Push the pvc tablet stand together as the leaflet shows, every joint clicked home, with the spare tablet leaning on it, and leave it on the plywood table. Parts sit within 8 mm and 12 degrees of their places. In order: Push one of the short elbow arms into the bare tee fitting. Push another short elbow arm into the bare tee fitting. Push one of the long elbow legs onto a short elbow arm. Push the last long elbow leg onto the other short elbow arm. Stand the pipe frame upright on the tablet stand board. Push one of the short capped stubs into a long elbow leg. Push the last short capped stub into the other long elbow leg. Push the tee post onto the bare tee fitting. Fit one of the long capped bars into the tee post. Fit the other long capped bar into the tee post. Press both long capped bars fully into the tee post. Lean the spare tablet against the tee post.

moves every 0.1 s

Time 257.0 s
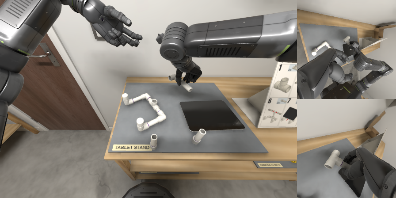C545 R541569342498599513589495546014t515533623i523563625m507563625r490543556l478541551e587511283 L491519332576514436470420448044t515482624i524424625m507424626r490460566l479461560e411534292 E500535

R509480480507482500500 L515524508487491512500
R492487480506482500500 L514536507488492511500e507505505
R480492480506483499500 L514544507488492511500e506507505
R472496479507483499500 L513550507487492512500
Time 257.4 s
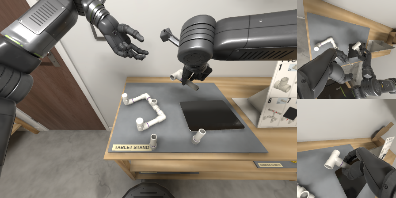C545 R541563336495598520577491564014t515533623i523563625m507563625r490543556l478541551e595509276 L496530335580515442487410459044t515483624i524424625m507424626r490460566l479461560e413535294 E500535

R471496480507483500500 L513549506488492512500
R473497481506484500500 L515549505489492511500
R476497483505485500500 L516542503490493509500
R482498487504489500500 L517533499492495507500
